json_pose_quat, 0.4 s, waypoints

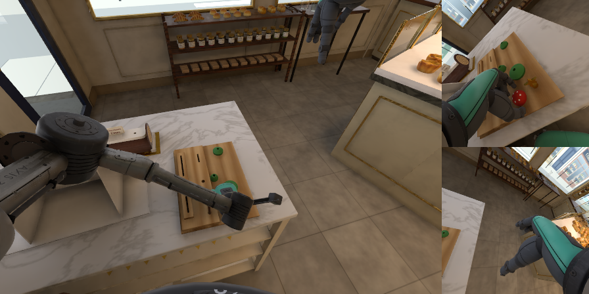R 589 -154 440, 0 0 -100, 100 0 0, 96, tips 15 -12 123, 21 106 124, 4 106 125, -13 107 122, -28 104 102. L 375 17 22, -1 0 -100, -94 -34 1, 33, tips 15 -14 124, 15 -80 125, 6 -43 74, -10 -40 66, -21 -39 59. Base. Camera 81 9 625, 67 8 -74, 12 -99 0
{"right": {"position": [0.589, -0.154, 0.440], "rotation": [0.000, 0.707, 0.708, 0.001], "gripper": 0.096, "thumb": [0.015, -0.012, 0.123], "index": [0.021, 0.106, 0.124], "middle": [0.004, 0.106, 0.125], "ring": [-0.013, 0.107, 0.122], "little": [-0.028, 0.104, 0.102]}, "left": {"position": [0.375, 0.017, 0.022], "rotation": [0.004, 0.819, -0.574, -0.002], "gripper": 0.033, "thumb": [0.015, -0.014, 0.124], "index": [0.015, -0.080, 0.125], "middle": [0.006, -0.043, 0.074], "ring": [-0.010, -0.040, 0.066], "little": [-0.021, -0.039, 0.059]}, "base": [0.000, 0.000, 0.000]}

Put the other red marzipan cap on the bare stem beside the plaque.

{"right": {"position": [0.588, -0.154, 0.441]}, "left": {"position": [0.375, 0.018, 0.021], "rotation": [0.003, 0.819, -0.574, -0.001], "gripper": 0.027, "thumb": [0.015, -0.019, 0.124], "index": [0.015, -0.075, 0.125], "little": [-0.022, -0.040, 0.059]}}
